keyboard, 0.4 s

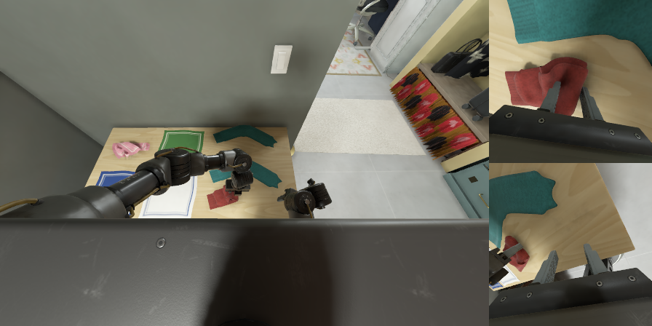R 187 750 196, -32 94 13, 87 35 -34, 50. L -51 809 269, -19 98 6, 98 19 6, 38. Base. Head 0 62. Camera 1613, 0 88 47, 100 0 0

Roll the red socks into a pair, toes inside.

L> a9 s1 x19
